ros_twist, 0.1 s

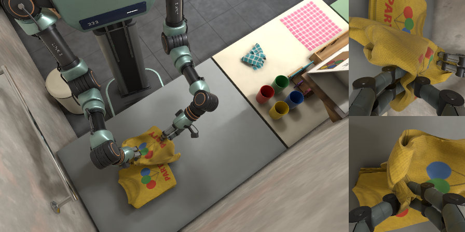R 546 -119 176, -5 24 -97, -20 95 24, 0, tips 0 -6 143, 12 7 145, -12 8 145. L 516 29 181, 15 -75 -65, 13 -63 76, 0, tips 0 8 147, 12 -6 148, -12 -6 149. Base. Camera 772 -39 1197, -31 13 -94, 36 93 1

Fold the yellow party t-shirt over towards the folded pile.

right_twist: {linear: {x: -0.001, y: -0.005, z: 0.000}, angular: {x: 0.00, y: 0.00, z: 0.00}}
right_gripper: {position: 0.000}
right_thumb: {thumb_x: 0.000, thumb_y: 0.000, thumb_z: 0.000}
right_index: {index_x: 0.000, index_y: 0.000, index_z: 0.000}
right_middle: {middle_x: 0.000, middle_y: 0.000, middle_z: 0.000}
left_twist: {linear: {x: -0.001, y: -0.005, z: 0.001}, angular: {x: 0.00, y: 0.00, z: 0.00}}
left_gripper: {position: 0.000}
left_thumb: {thumb_x: 0.000, thumb_y: 0.000, thumb_z: 0.000}
left_index: {index_x: 0.000, index_y: 0.000, index_z: 0.000}
left_middle: {middle_x: 0.000, middle_y: 0.000, middle_z: 0.000}
cmd_vel: {linear: {x: 0.068, y: -0.114}, angular: {z: -0.15}}
